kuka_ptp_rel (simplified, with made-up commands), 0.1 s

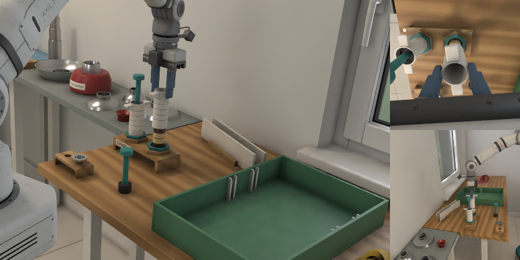R joints -4 49 72 0 60 -167, 723 43 214, 0 0 -100, -17 -99 0, 40. Torso joints 539. Camera -458 -668 639, 83 42 -36, 48 -87 9

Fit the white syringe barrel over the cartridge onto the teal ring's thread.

PTP_REL {A1 0.00, A2 0.46, A3 0.06, A4 0.00, A5 -0.50, A6 0.00}
GRIP(29.9)
